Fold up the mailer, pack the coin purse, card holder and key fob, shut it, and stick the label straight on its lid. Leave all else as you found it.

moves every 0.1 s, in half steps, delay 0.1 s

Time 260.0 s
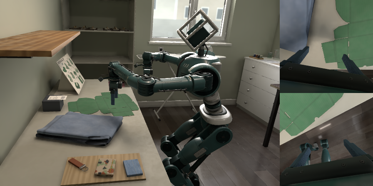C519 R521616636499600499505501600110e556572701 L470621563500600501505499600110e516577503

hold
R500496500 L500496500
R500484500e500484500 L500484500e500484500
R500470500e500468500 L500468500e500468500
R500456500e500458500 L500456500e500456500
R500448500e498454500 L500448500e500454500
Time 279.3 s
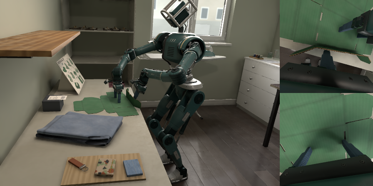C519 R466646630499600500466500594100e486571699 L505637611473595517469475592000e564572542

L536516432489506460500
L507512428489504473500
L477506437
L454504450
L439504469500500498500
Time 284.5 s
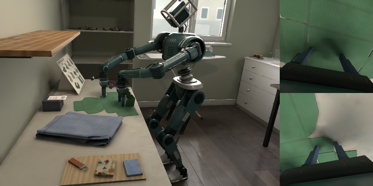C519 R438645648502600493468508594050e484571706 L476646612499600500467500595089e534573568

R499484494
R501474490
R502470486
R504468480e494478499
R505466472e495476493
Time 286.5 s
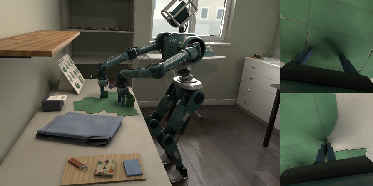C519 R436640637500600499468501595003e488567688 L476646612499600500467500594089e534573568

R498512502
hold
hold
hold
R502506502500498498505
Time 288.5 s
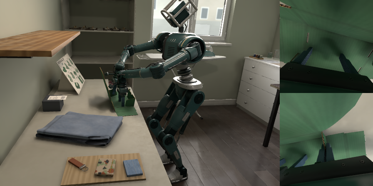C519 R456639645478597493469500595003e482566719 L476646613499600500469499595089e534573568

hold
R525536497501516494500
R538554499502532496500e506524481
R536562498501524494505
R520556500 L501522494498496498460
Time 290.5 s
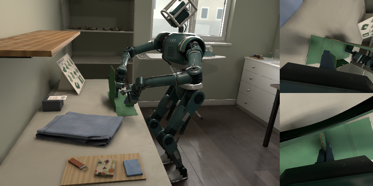C519 R461645644477597496485500599002e483569716 L486625568457574552478436574000e582569535

hold
R509534505503500494490 L494506501
L472520501
L448534500e451518518
L436540498
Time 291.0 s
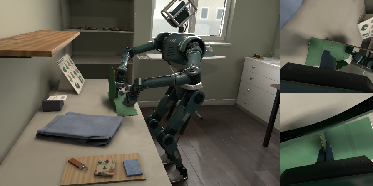C519 R461645644477597496485500599002e483569716 L479630568457574552478436574000e577571537

L436540498
L437542501
L441538505
L456530527
L474520545500498502500
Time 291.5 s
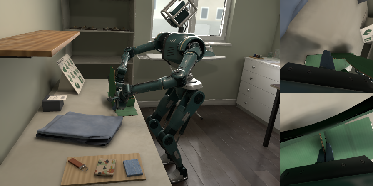C519 R461645644477597496485500599002e483569716 L465638570458574552478436574000e561577546

L507514545497494506500
L534510534495490509500e550494472
L551508530489490509500
L552508536483492504500
L545508546478496499500
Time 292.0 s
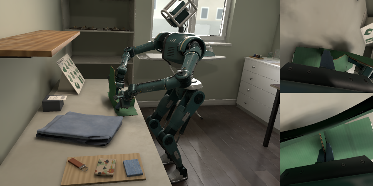C519 R461645644477597496485500599002e483569716 L474640581450575543477441577000e571575541

L534508552472498497500
L517506558468498496500
L499502560468496496500
L479502560470498494500
L462504564477500493500
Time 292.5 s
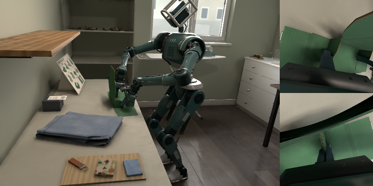C519 R461645644477597497486500599002e483569716 L477640597452586516473468591000e564575543

L444506548485500494500
R510534503 L437502519491500495500
L459502505496500498500
L488496501
L530468500507502495500
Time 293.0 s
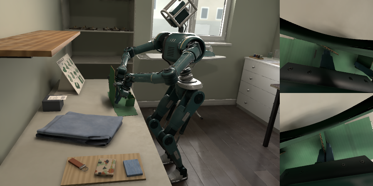C519 R461645644477597497486500599002e483569716 L468640602454588511472474593000e552576552

L559436499515504490500e536460454
L562426489526510481500e542452451
L551434474538514472500
L541458444541514479500
L538488416538512486500
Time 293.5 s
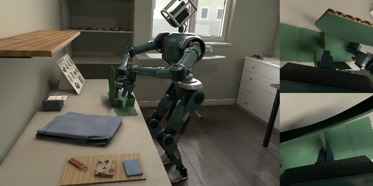C519 R461645644477597497486500599002e483569716 L483624594471587539475454585000e564567540

L537512392535510492500
R508532503 L534520383533510496500
R506526503 L532522381533508496500
R502520502 L531528389531508496500
R498514500 L522558416522506499500
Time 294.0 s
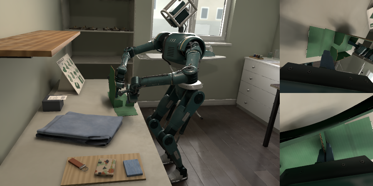C519 R461645644477597497486500599002e483569716 L492628566478574563478433571000e577570537

R496508500 L514582451512504499500
R496506500 L506562481
R498506502500498498500 L501524494
hold
hold
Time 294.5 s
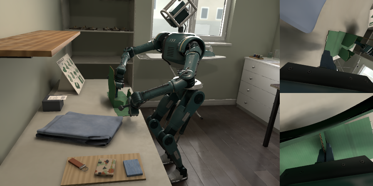C519 R460645644479598497484500599002e483569716 L494639559479571568480429568000e574576540

L500502500
hold
hold
L498504500
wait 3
R500506502490500497500
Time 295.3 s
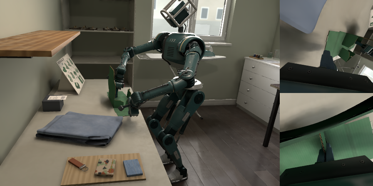C519 R460645644479598497484500599002e483569716 L493640559479571567480429568000e574576540

R500504502479500491500
R500504504473500491500 L500502502
R500504504475502491500 L499502506
R500506504485502494500 L494502519
R500506502 L488502535500498500500e496498500
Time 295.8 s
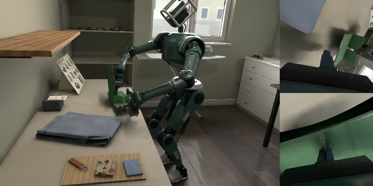C519 R460644644485597479485519597002e484571725 L493640561479571567480429568000e574576540

L484500546e494498499
L484496552e494500501
L483486554
L484478550
L484472546
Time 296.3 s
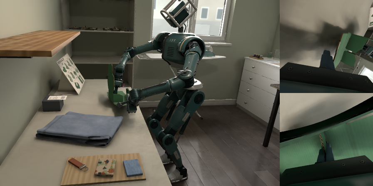C519 R460644644485597479485519597002e484571726 L489637574479571567479429568000e572575540

L487474543
R500508500509500505500 L488488537
R500510500519500508500 L490504529
R502512498525500511500 L491516527
R502514498523500513500e496494453 L490520529
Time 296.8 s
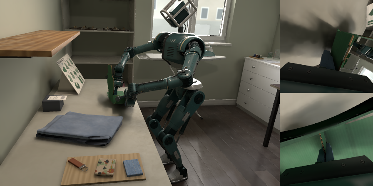C519 R460644644485598488485509598002e483570719 L486635582479571567479430568000e570576541

R500524498513500512500 L490510531
R502532500 L491498527500500500510
R504532502 L491494525500500500509
L491496523500500500521
L492490515
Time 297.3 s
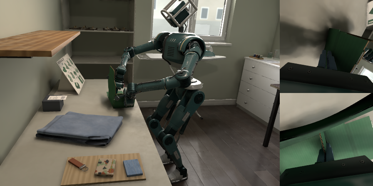C519 R459645644477597496485500599002e483569715 L484635590478571567479429568008e568577543

L495482509500500498528
L493476511
L490474517502502500522
L489480525498502500500
L484484534492500499506e478484501
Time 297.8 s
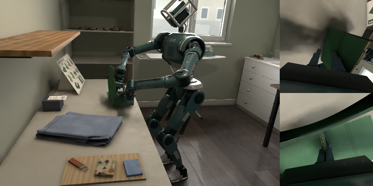C519 R459645644479597490486507599003e483569719 L484632591480573565478432570045e567575542

L481490540484500496500
L480496548475502493500
L480504552467502490500
L481514554459502489500
L479520554449498492500
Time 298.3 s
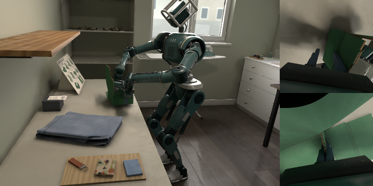C519 R457645645479597492488506599004e483569719 L483631593484587547473450582044e560568543

L476524549442496499497
L473528539438494513500
L467526526443494525500
L459536521458496535500e459508535
R494506499500500498500 L494506499500500498500e500500500
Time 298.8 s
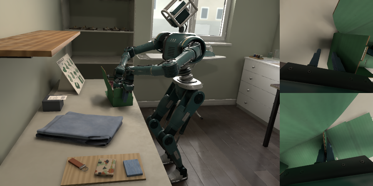C519 R456645647476597499490498599005e483569716 L481633596476597497469496595035e548563549

L498506500507502491500
L494504503500500500496
hold
hold
L498506504502500502495
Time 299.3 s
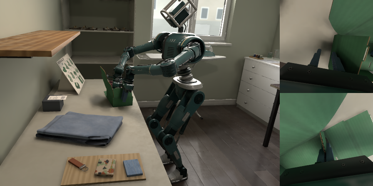C519 R455645647477597498491500600002e483569717 L481633595478597497469496595035e548564548

L498504502506496503500
L496502500513490506496
R504506497506496497500 L494500501527492513500
R504504498507498493500 L494500503538496519500
R504502498507498489500 L492498503542498521500
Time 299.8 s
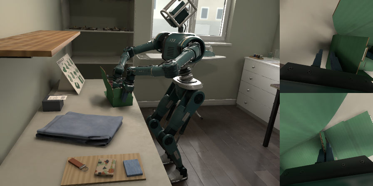C519 R455645647479598499491499600002e483569716 L480634596470594513465476591025e556566544

R504502500507498489500 L492498503540500521500
L494496501527500513500
hold
hold
hold
